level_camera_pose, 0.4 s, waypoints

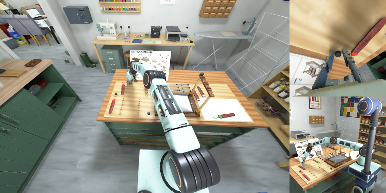R -157 680 769, -28 91 30, -73 0 -68, 36. Base. Camera 717, 0 76 65, 100 0 0
R461670442472591530427500432036 B500500500

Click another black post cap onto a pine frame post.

R460670442472591531426500432000
